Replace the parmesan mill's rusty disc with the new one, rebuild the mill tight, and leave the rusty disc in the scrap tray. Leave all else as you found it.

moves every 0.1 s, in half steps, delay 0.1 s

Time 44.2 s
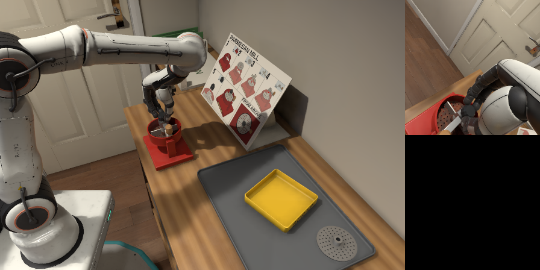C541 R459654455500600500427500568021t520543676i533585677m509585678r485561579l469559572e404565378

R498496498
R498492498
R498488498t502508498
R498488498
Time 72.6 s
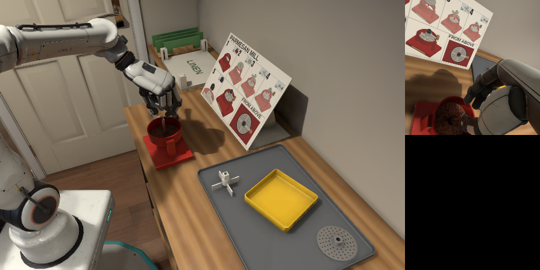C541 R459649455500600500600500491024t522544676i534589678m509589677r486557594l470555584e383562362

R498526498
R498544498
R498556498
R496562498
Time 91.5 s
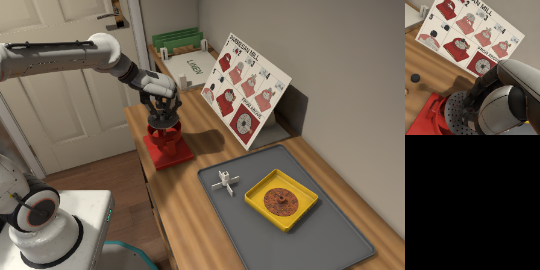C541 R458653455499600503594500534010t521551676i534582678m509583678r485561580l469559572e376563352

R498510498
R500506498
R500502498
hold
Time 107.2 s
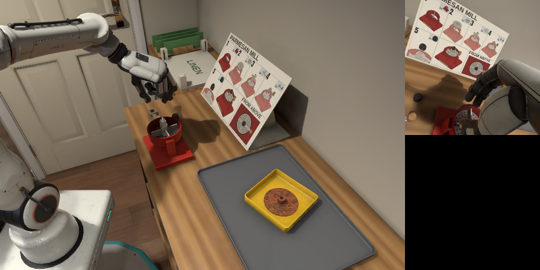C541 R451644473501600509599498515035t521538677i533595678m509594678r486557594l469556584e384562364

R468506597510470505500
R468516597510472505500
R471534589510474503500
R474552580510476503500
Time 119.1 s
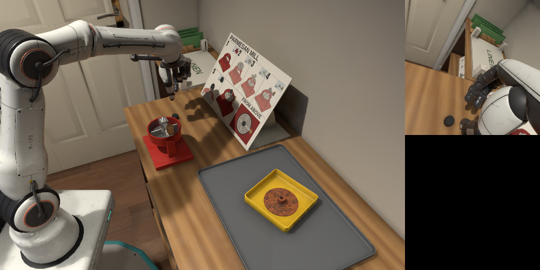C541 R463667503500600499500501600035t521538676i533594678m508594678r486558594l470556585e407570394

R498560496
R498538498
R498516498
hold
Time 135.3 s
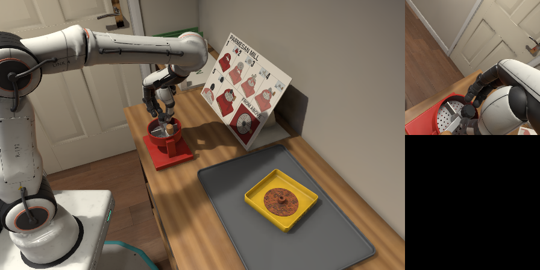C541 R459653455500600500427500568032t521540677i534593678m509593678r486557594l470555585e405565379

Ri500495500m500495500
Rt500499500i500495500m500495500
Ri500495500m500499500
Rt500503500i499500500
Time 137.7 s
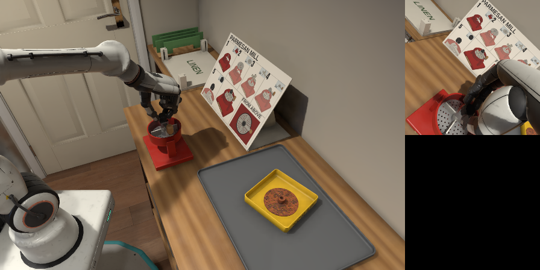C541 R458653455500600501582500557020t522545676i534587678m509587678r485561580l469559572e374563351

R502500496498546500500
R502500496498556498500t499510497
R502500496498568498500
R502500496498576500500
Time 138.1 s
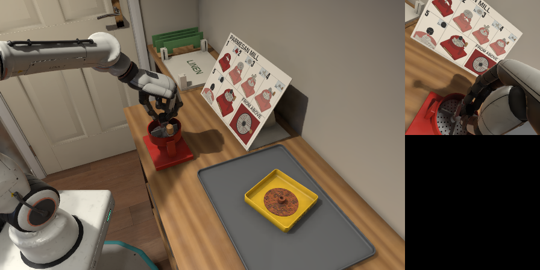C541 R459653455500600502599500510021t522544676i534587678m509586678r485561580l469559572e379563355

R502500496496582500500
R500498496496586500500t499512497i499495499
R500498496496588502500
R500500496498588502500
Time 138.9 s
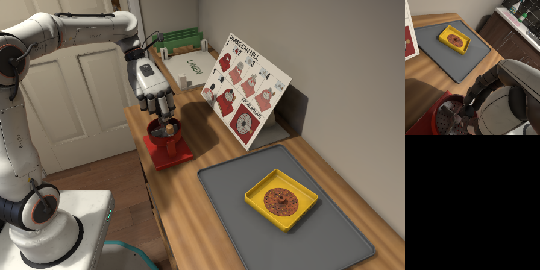C541 R459653455502600501543500410021t520543677i534585678m509585677r485561580l469559572e396567390

R500500498498590504500
R502500498500568504500
R500500498500532504500
R500500498500508502500
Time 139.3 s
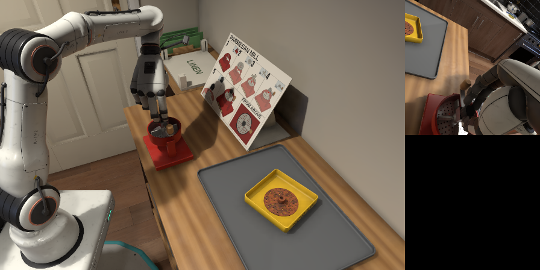C541 R459653455501600499496499400021t519544677i534586678m509586678r485561580l469559572e404572400

hold
hold
R500498498502494502500t502507498i500498499m500498499
R500498496502486502500t501500500i500499500m500499500
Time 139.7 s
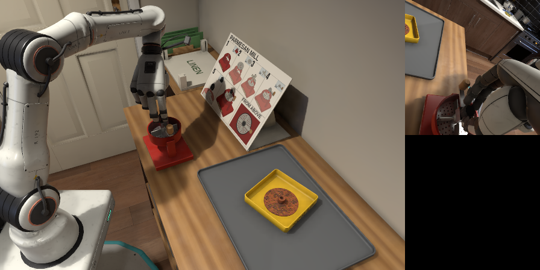C541 R459653455501600499496499400021t519544677i534586678m509586678r485561580l469559572e404572400

R498496496502460502500t500499500i500501500m500501500
R500494496502434502500t500499500i500502500m500502500
R498494498502418500500t499499500i500503500m500503500
R498498498500412500500t499499500i500503500m500503500
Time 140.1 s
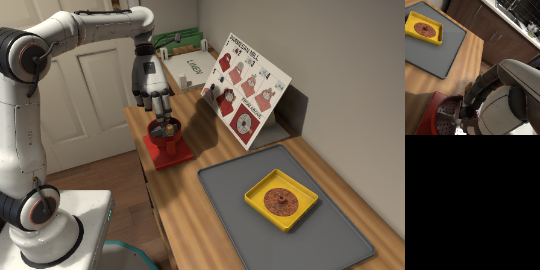C541 R459653455500600500537500407026t519540677i534588678m509588678r485561580l469559572e398567392

R496498498500410500500t500498499i500505500m500505500r500497504l501498504
R496498498502412500500t502499499r501495505l500498504
R498498498502412500500r500498508l501497508
R498498498502410500500t502501500r500499505l500499505
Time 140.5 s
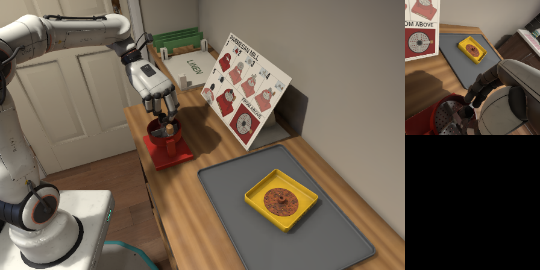C541 R459653455500600499587500451033t521539676i534592678m509593678r486557585l469557577e388563375

R498498498504410500500r500499505l501500505
R498498498504412500500r500500503l501500502
R498498498504418498500r500500503l501500502
R498498498504422498500r500500503l500500502
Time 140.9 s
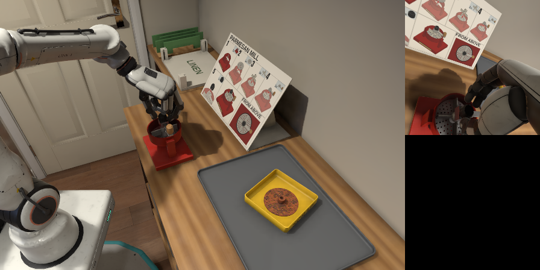C541 R459653455499600499599501514032t521540676i534593678m509593678r486557591l470556582e380562358

R498496496504432500500r500500503l500500502
R498496496504446500500
R500496498504454500500r500501501l501499501
R500496498504454500500
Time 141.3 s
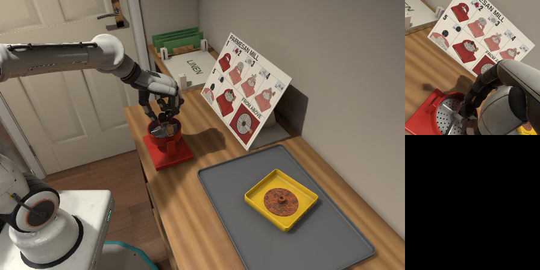C541 R458653455500600498584501555032t521540676i534593678m509593678r486557593l469556584e375563352

R500496498504454500500
R500496498504456500500
R502498498504458500500
R502498500504460500500
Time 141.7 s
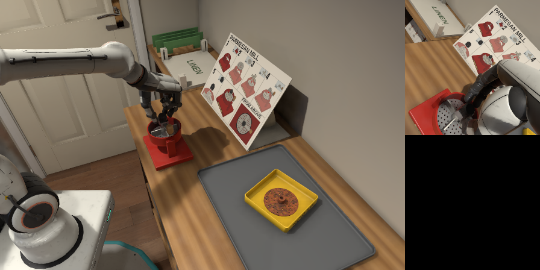C541 R458653454500600499561501579032t521540676i534593678m509593678r486557594l470555584e373563353

R500496500504458502500
R500496500504454502500
R502496500504452500500
R502496498502452500500
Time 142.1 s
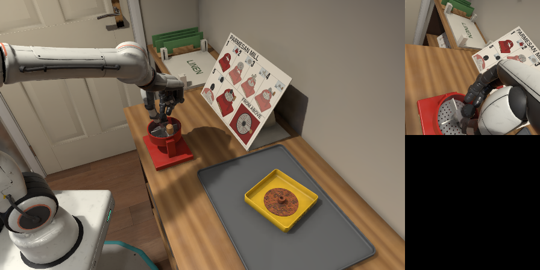C541 R458653455500600499532500595032t521540676i534593678m509593678r486557594l470555584e376563358

R502496498502446502500
R502496500502438502500
R502498500502434502500
R502498500502424502500
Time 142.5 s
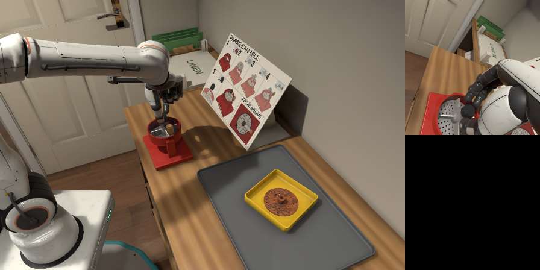C541 R458653454501600499487501599032t521540676i534593678m509593678r486557594l470555584e385562365

R502500500502416502500
R502502500502412504500
R502502500500420504500
R502500500500454504500
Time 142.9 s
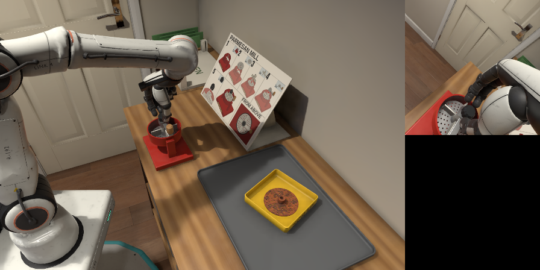C541 R459654455501600500432501573032t521540676i534593678m509593678r486557594l470555584e402565377

hold
hold
hold
Rt500503500i500498500m500497500
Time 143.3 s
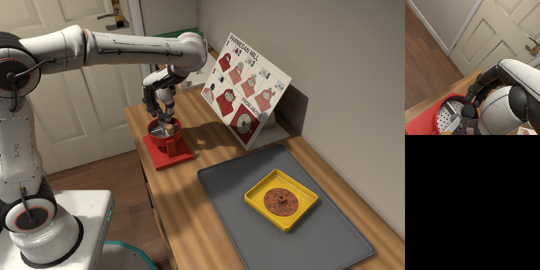C541 R459653455500600500427500568032t521540676i534593678m509593678r486557594l470555584e404565378

Rt500504500i500496500m500496500
Rt500504500m500496500
Rt500499500i500496500m500495500
Ri500496500m500496500
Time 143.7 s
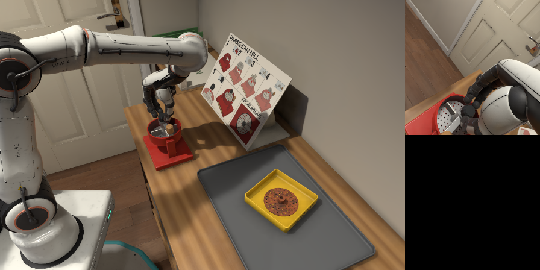C541 R459653455499600500427500568025t521541677i534588678m509588678r486557594l470555584e404565378

Ri500496500m499500500
Ri500495500m500501500
Rt500503500i499500500m500498500
Rt500507499i499498499m500496499r500500498l500500498
Rm500495499r500500496l501500496
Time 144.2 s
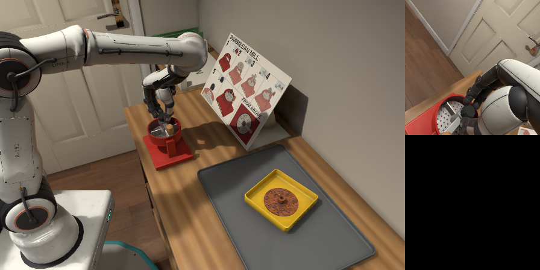C541 R459653455499600500427500568023t521542677i534586678m509587678r486557593l470555584e404565378

R500500498500508500500t501507498i499496499m500496498r500500496l501501496
R500500498500540500500t501507498m500495498r500500496l501501496
R500498498500572500500r500500496l501501496
R498498496500586498500t500508498r500501496
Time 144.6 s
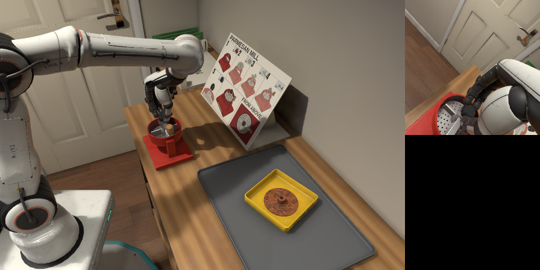C541 R459654455499600499449500586022t522543676i533586678m509587678r486557588l470557579e398564374

R498500496500588498500t500509498i499495498r500501496l500501497
R498500496500580496500t500510498m500494498r500501496l500501497
R500500496500572496500r499501496l500501497
R500498496500564496500r499501497l500501497
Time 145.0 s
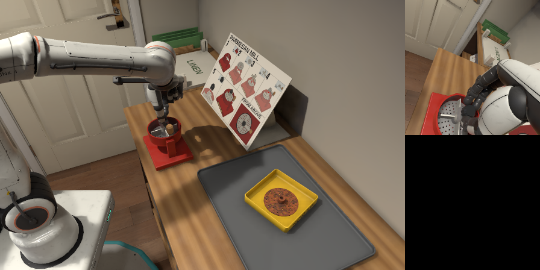C541 R459654455498600499507501600022t521543676i533586678m509587678r486558583l470558575e382562363

R498500496500554496500t501510497r499501497
R498500496500548496500r500502498l500501498
R500500496500546496500
R500500496500546498500
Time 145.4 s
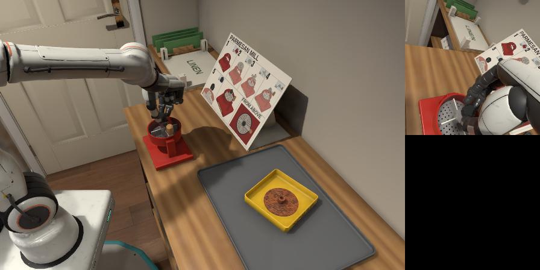C541 R459653455499600500548500588021t521544676i533586678m509587678r486560580l469559572e375563356

R500500496498542498500m499493497r499502499
R500500496498542498500
R500502496498540498500
R501502494498540498500
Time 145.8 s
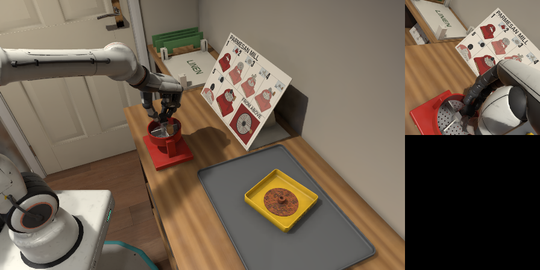C541 R459653455499600501570500571021t522544676i533586678m509587678r485561579l469559572e373563353

R501500494498544498500
R500500496498546500500
R500502496498544500500
R500502496496552500500
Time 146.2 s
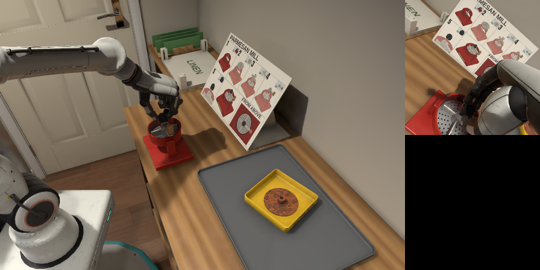C541 R459653455499600501589500545021t522544676i534586678m509586678r485561579l469559572e375563352

R500500496496564500500
R500500496496574500500
R500500496496580500500
R500500496496586500500t498510498i499494498m500495498
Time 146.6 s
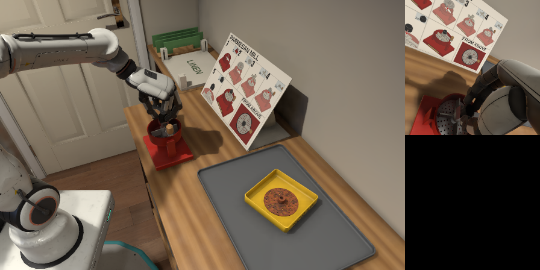C541 R459653455500600501600500494021t523543676i534586678m509586677r485561579l469559572e382562361

R500500496496590500500
R500500496498588502500
R500500498498588502500
R500500498496586502500
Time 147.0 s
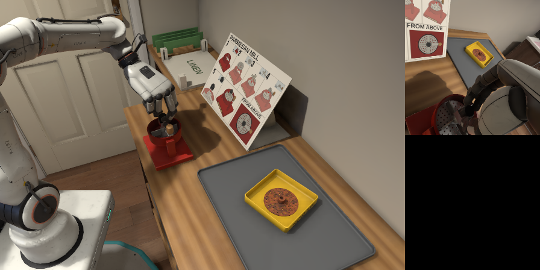C541 R459653455501600502574500433021t519542676i533585677m509584677r485561579l469559572e390563380

R500502500496588504500
R500502500498588504500
R500500500500590504500t503512497i500497499m500498499
R500500500500580504500
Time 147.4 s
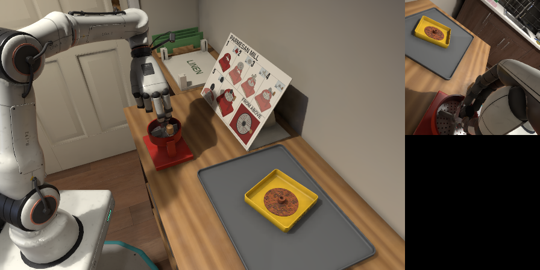C541 R459653455502600500516500401020t519543676i534585677m509584677r485561579l469559572e401569396

R500502500500546502500t504513497i499495499m500496499
R500500498500514502500
hold
hold
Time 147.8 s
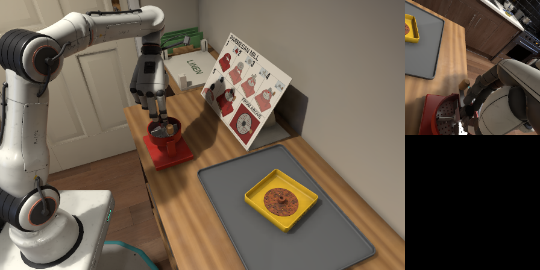C541 R459653455501600499495499400020t519543676i534585678m509585677r485561579l469559572e404572400

R500500498502496502500t503509498i499496499m500497499
R500498498502486502500t501502500i500499500m500499500
R500498498502460502500t500499500i500501500m500501500
R500496496502434500500t499499500i500501500m500502500
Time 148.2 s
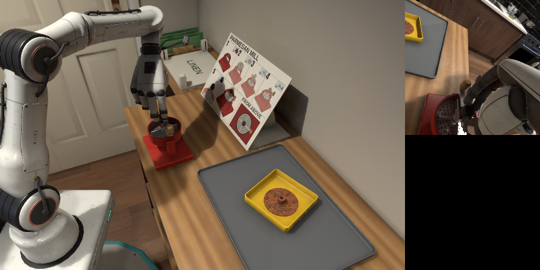C541 R459653455500600500509500400022t520542677i534586678m509585677r485561579l469559572e402571398

R500496498502418500500t500499500i500502500m500503500
R500496498500414500500t500498500i500503500m500503500
R498498498500410500500t500497500i500504500m500503500
R496498496502410498500t500497499
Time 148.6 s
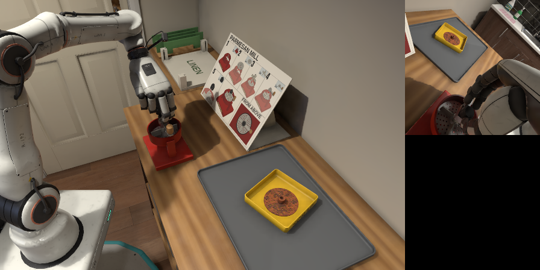C541 R459653455499600499566500425029t519539677i534589678m509589677r485561579l469559572e393565385

R498498498502410498500i500501500
R498496498502412500500t501501500i500502500m500503500r501498506l500498505
R498498498504412500500i500502500r501498505l500498504
R498498496504414500500t502502500i500502500m500503500r501497509l500497508
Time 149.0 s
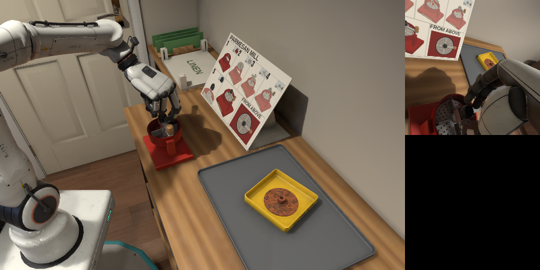C541 R459653455499600499598501482032t520538676i534592678m509592677r486559584l469557576e384562365

R498496496504416498500t501501500r500499506l500499504
R498496498504422498500t501501500r499500505l501500502
R498498498504434500500r499500503l501500502
R500498498504446500500r500500503
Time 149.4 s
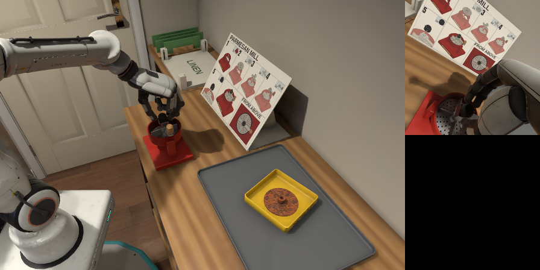C541 R458653455500600498592501539032t521540676i534593678m509593678r486558590l469556580e377563353

R500496498504454500500l500500502
R500496498504456500500r500499502l501500502
R500496496504456500500r500499502l501500502
R500496496504458500500l501500502
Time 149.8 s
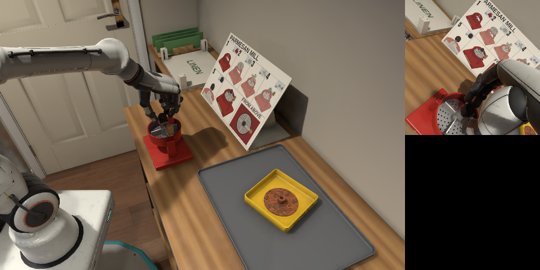C541 R458653455500600499573501568032t521540676i534593678m509593678r486557593l470556583e373563352

R502496498504458500500l500499502
R502498500504458502500
R500498500502458502500
R500496498502454502500
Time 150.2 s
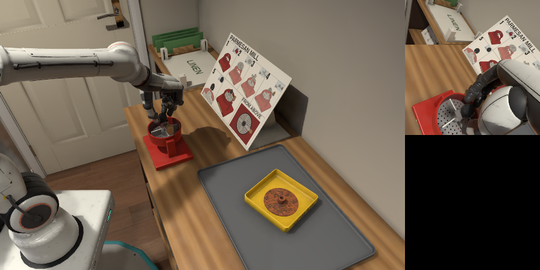C541 R459653455500600499548501588032t521540676i534593678m509593678r486557594l470555585e374563355

R500496498504452502500
R502498500504452502500
R502498500502448502500
R500498500502440502500
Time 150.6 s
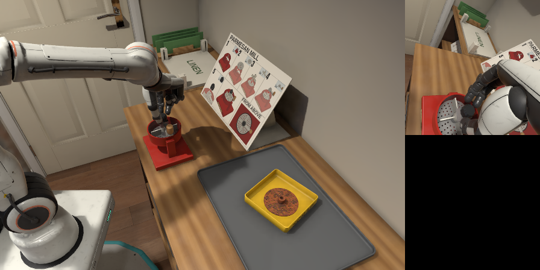C541 R459653455501600499512501599032t521540676i534593678m509593678r486557594l470555585e380562361

R500496500502434502500
R502498500502424502500
R502500498502414504500
R502502498500412504500
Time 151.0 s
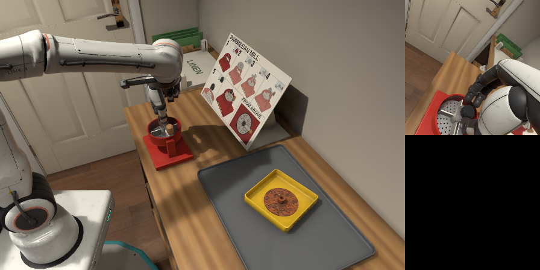C541 R459653455501600501457500590032t521540676i534593678m509593678r486557594l470555585e394563371

R502502498500420504500
R500502500498454504500
R500500500498486504500
hold
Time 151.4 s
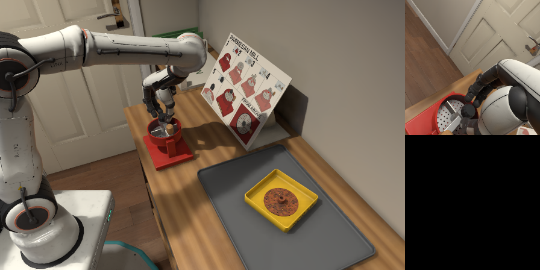C541 R459654455500600500427500568032t521540676i534593678m509593678r486557594l470555585e404565378

R498498498
hold
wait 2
R496498498
hold
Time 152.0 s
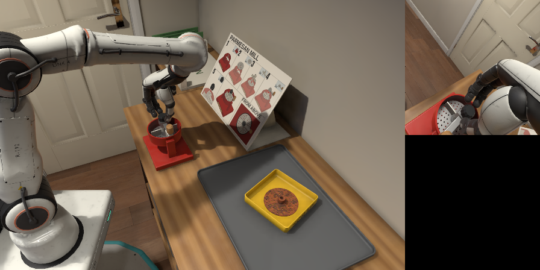C541 R459654455500600500427500568032t521540676i534593678m509593678r486557594l470555585e404565378

hold
hold
Rt500504500i500496500m500496500
hold
Rt500504500i500496500m500496500
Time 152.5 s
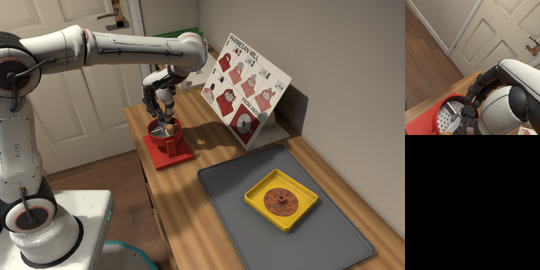C541 R458654455500600500427500568027t521542677i534590678m509590678r486557594l470555585e404565378

Rt500499500i500495500m500496500
Rm500496500
Ri500495500m500501500
Rt500501500i499500500m501500500
R500500498t501506499i499499499m500498499r500500499l501501499
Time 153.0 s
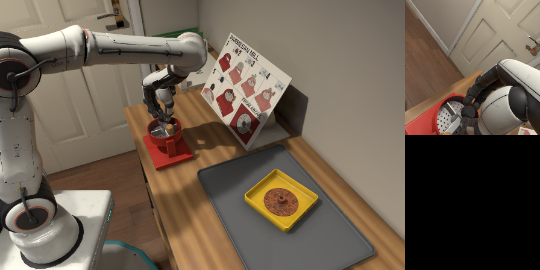C541 R458654455500600500427500568025t521541677i533586678m509588678r486557594l470555585e404565378

Rt501510498i499497499m500495499r500500496l501501496
Rt500506499i500497499m499497499
R498498498500522500500t500506499i500496499m500497499r500500496l501501496
R498500498500558500500t500507499m500496499r500500496l501501496
R498498498500582498500t501508498i499496499r500500496
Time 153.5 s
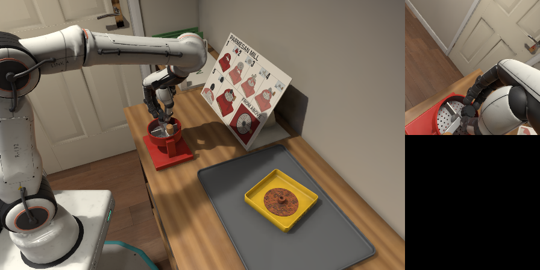C541 R458654455499600499436500577022t521543677i534585678m509587678r486557589l470557580e400564375

R500498498500588498500t501509498i499496499m500495498r500501496l500501497
R500500498502584498500t502510497i499495498m499494497r500501496l500501497
R498500496502576496500t502511497r499501496l500501497
R498498496500568496500r499501496l500501497
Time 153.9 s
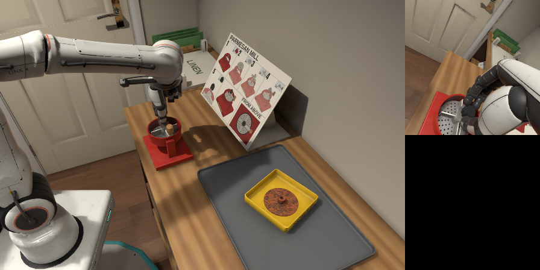C541 R458654455498600499493501600021t521543676i534585677m509587677r486558584l470558576e384562364

R498498496500560496500m500494498l500501497
R500500496500552496500r500502498l500501498
R500500496500548496500
R498500496500546498500
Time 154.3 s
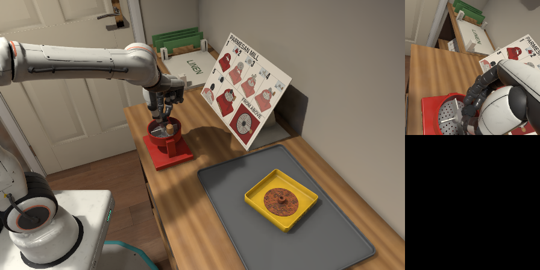C541 R458654455499600500536501593021t521544676i534585677m509587678r486559581l469559573e375563357

R498500496500542498500t501509498i498493499r499502499
R500500496498542498500
R500500496498542498500
R500502496498542498500
